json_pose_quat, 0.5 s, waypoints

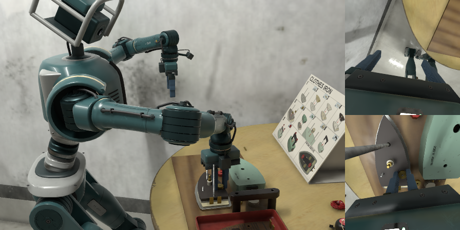R 440 -174 830, -1 1 -100, 98 18 0, 20. L 340 297 1009, 0 1 -100, 0 -100 -1, 110. Base. Camera 203 -1235 1467, 9 93 -35, 99 -10 -4
{"right": {"position": [0.440, -0.174, 0.830], "rotation": [0.004, -0.641, -0.768, 0.000], "gripper": 0.020}, "left": {"position": [0.340, 0.297, 1.009], "rotation": [0.003, -1.000, 0.000, 0.001], "gripper": 0.110}, "base": [0.000, 0.000, 0.000]}

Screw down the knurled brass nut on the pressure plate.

{"right": {"position": [0.441, -0.173, 0.830], "rotation": [0.002, -0.931, -0.365, 0.002], "gripper": 0.000}, "left": {"position": [0.340, 0.297, 1.008]}}
